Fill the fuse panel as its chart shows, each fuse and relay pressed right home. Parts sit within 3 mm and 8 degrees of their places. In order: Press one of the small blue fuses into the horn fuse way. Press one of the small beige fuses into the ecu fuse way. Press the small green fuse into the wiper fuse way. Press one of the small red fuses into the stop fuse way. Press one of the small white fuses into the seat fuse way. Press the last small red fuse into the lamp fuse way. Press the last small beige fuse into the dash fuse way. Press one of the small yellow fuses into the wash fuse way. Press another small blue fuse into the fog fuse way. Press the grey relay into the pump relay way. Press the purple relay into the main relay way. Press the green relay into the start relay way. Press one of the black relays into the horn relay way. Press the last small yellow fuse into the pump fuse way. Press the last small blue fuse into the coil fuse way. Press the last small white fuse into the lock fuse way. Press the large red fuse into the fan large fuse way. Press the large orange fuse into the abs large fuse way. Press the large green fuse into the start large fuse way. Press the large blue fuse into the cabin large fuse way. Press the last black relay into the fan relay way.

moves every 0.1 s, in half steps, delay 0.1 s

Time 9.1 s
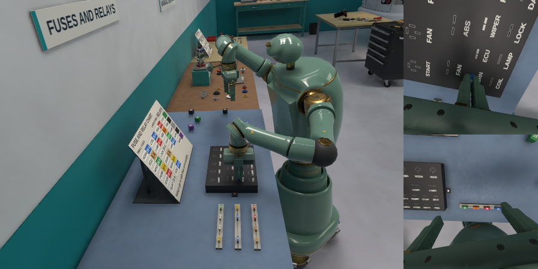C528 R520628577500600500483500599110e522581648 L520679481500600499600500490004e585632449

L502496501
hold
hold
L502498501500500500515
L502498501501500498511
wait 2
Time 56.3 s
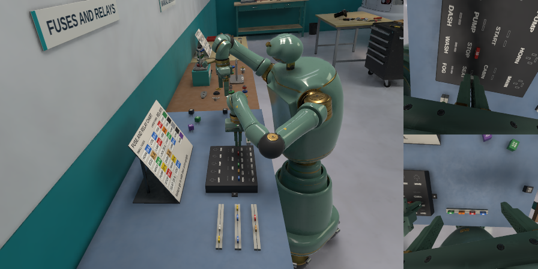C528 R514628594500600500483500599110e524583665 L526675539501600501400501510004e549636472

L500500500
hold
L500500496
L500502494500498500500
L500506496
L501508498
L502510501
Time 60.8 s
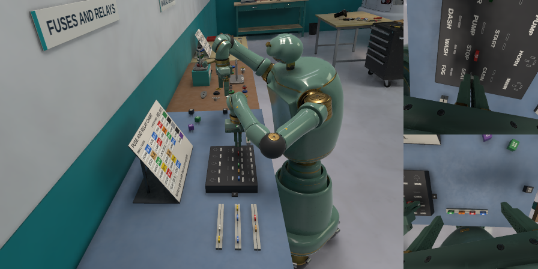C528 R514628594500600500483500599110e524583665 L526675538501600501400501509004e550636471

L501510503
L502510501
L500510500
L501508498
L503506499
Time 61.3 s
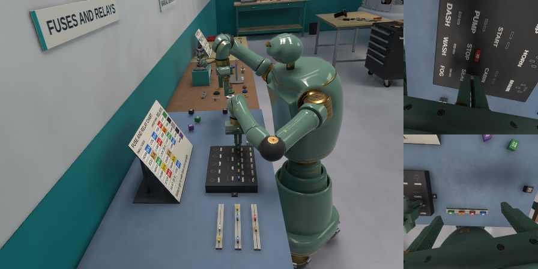C528 R514628594500600500483500599110e524583665 L526678538501600501400501509004e550639472

L502504501
hold
L502502501
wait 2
L502504501
L502506501
hold
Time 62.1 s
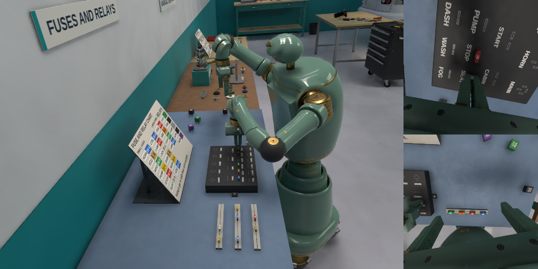C528 R514628594500600500483500599110e524583665 L526679538500600501400500509004e550640471

L502504501500500500514
L502502501500500500506
L502500501
hold
L500496500
L500490500
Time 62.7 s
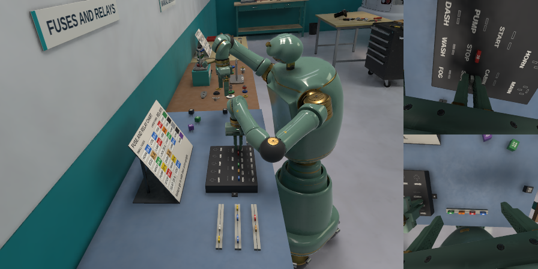C528 R514628594500600500483500599110e524583665 L526679538501600501400500509010e550640471

L502484501
hold
hold
hold
L500498500500500500490
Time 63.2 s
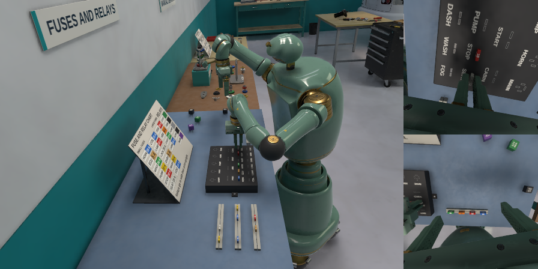C528 R514628594500600500483500599110e524583665 L526677538500600501400500509010e550638471

hold
hold
hold
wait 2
L501500498
L500504500
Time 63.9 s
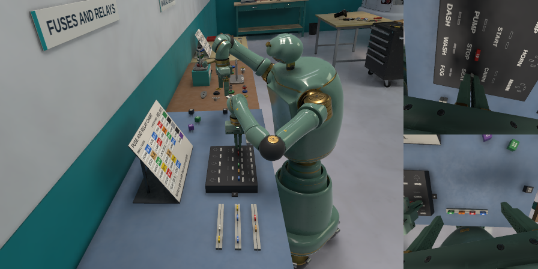C528 R514628594500600500483500599110e524583665 L526677538500600501400500509004e550638471

L500508500498502499500
L500512500
L501514498
L503514499
L502512501
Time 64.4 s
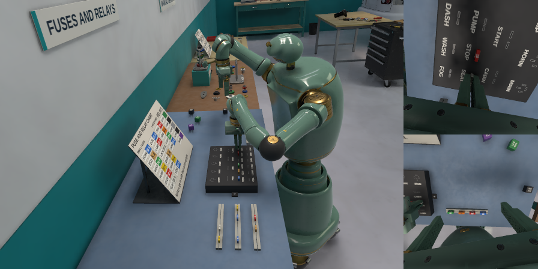C528 R514628594500600500483500599110e524583665 L526679538501600500401501510004e550639472

hold
L502512501501500498500
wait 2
L502504501
L502496501
hold
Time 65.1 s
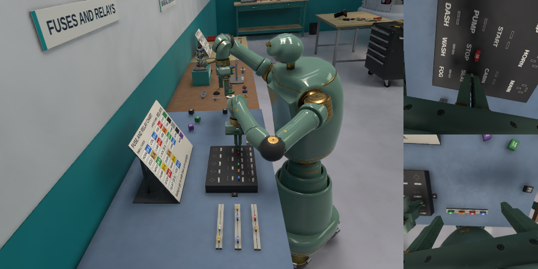C528 R514628594500600500483500599110e524583665 L526679538501600500401501510004e550639472

hold
L502496501
hold
L502496501500500500515
L502498501500500500506
L502500501500500500496
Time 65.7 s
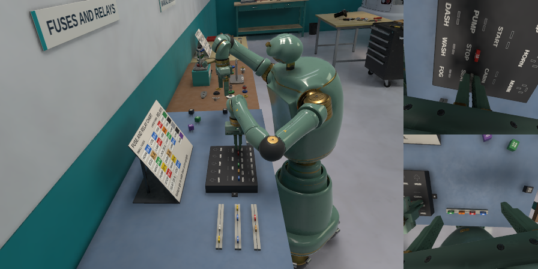C528 R514628594500600500483500599110e524583665 L526678538501600501401501510020e549639472

hold
L501500498
hold
L500492500
L502480501
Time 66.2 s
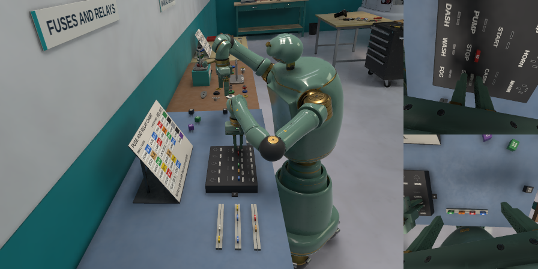C528 R514628594500600500483500599110e524583665 L526678538501600501401501510016e550639471

L501468492
L502460473
L503466446500500500507e535482464
L505484419e557500449
L505500401e572508444
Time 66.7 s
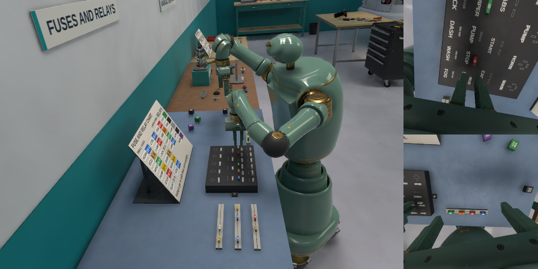C528 R514628594500600500483500599110e524583665 L526670532501600501401501510021e553633467

L504502397e578508446
L506502398e577508454
L506502398497498501500
L504502397
L504502397
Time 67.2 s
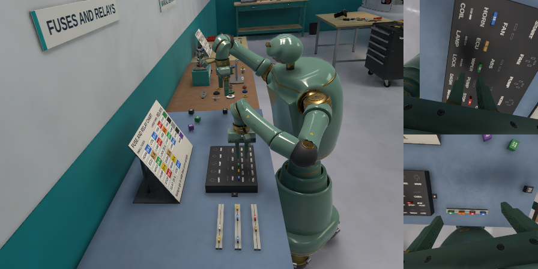C528 R514628594500600500483500599110e524583665 L527671502500600501400500509023e578635451

L504502397
L504502397
L504502397
L506502398497500501500
L506502398
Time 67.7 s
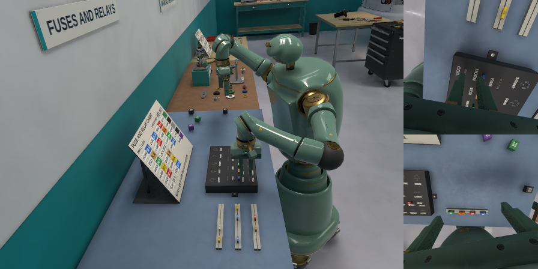C528 R514628594500600500483500599110e524583665 L527672476501600501400501509023e591634447

L504502397
L503502399
L503502399
L503510405
L503526418497500501500
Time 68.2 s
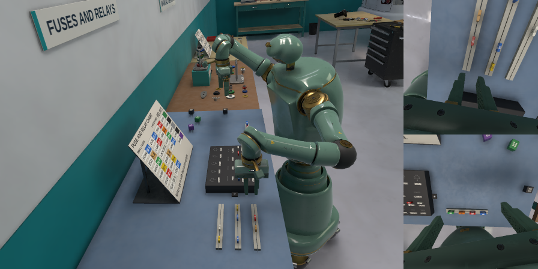C528 R514628594500600500483500599110e524583665 L528672448500600501400500509023e599633446

L503538441
L500540472
L498530493
L500514500
hold
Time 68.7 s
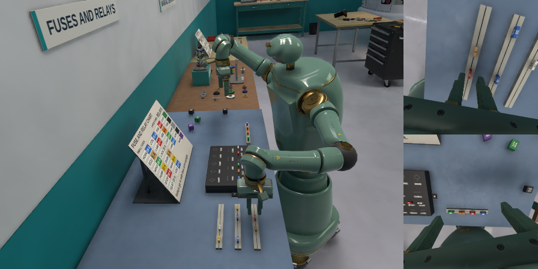C528 R514628594500600500483500599110e524583665 L528681435500600500400500509023e600635446

hold
hold
L501516503
L504530501500500500493
L504524501
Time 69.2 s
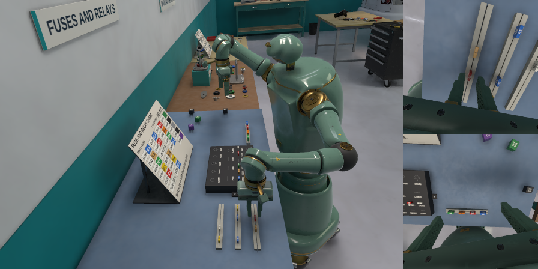C528 R514628594500600500483500599110e524583665 L529684435500600500400500509022e600635446

L502512501
hold
L502500501
L502498501500500500485
hold
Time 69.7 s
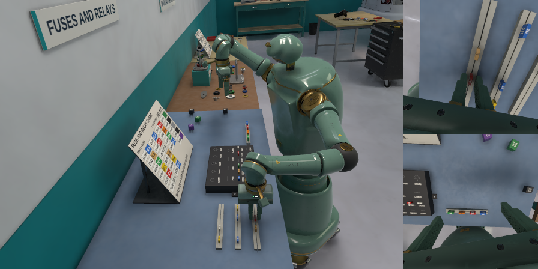C528 R514628594500600500483500599110e524583665 L529687435500600500400500509005e601636446

hold
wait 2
L500490500
L501476503
L502454507
L501436515
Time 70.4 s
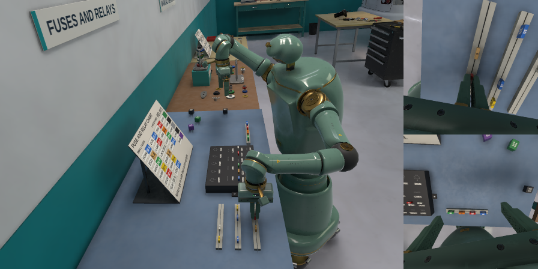C528 R514628594500600500483500599110e524583665 L529683436500600500400500509004e601634446

L502436541
L503446573
L506468594
L504488604
L503498606
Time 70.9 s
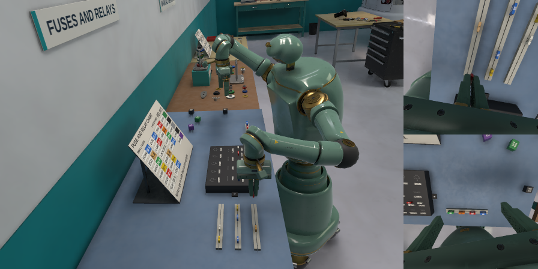C528 R514628594500600500483500599110e524583665 L529670450500600499400500509004e600632446

L505500608
L505498608
L505498608
L504502604
L502510592
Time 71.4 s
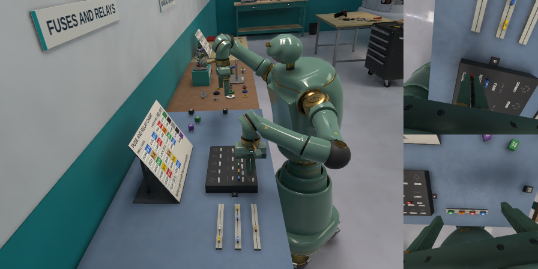C528 R514628594500600500483500599110e524583665 L531669478500600499400500509004e593633447

L503522561
L502530529
L501522509
L501508503
hold
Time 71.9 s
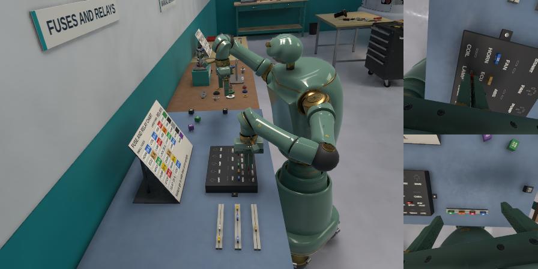C528 R514628594500600500483500599110e524583665 L531674492500600499400500509004e587636448

hold
hold
L500504500503500499500
L500508500
L500510500
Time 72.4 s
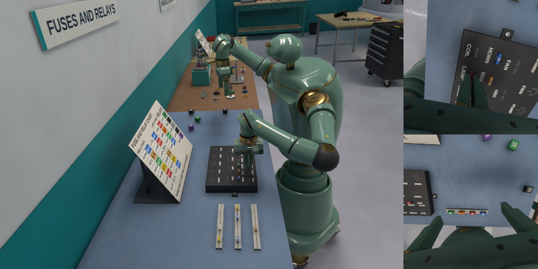C528 R514628594500600500483500599110e524583665 L531675492501600501400501509004e587637448

L502510501
L501508503
L502508501
L502512501
L500514500
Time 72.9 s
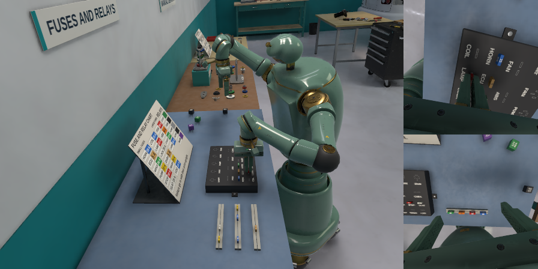C528 R514628594500600500483500599110e524583665 L531677492500600501400500510004e587638448

L500514500
L500514500
hold
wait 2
L502502501
L502498501
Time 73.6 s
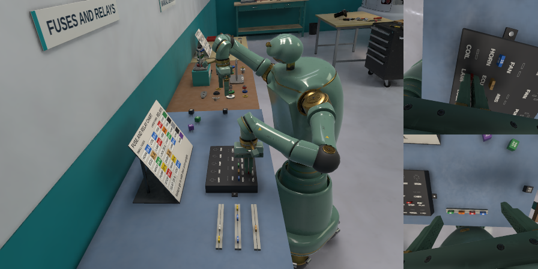C528 R514628594500600500483500599110e524583665 L531679492501600501400500510004e588638448

L502496501
hold
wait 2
L502498501501500498514
L502498501501500498511
L502500501500500500500
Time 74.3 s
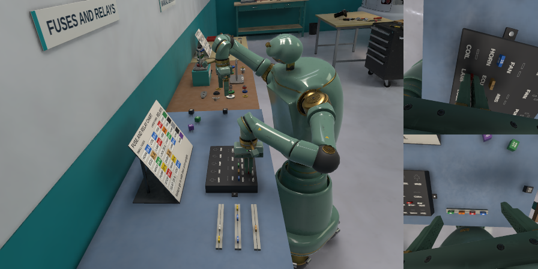C528 R514628594500600500483500599110e524583665 L531679492501600501400501510006e588638448

L500498500
L500486500
L501474498
L500464483
L499460461500500500507
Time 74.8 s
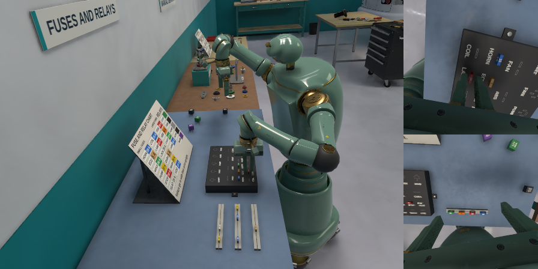C528 R514628594500600500483500599110e524583665 L531676492501600501400501510015e587637448

L500476432
L497494409
L497502399
L497504399
L497504399497500501500
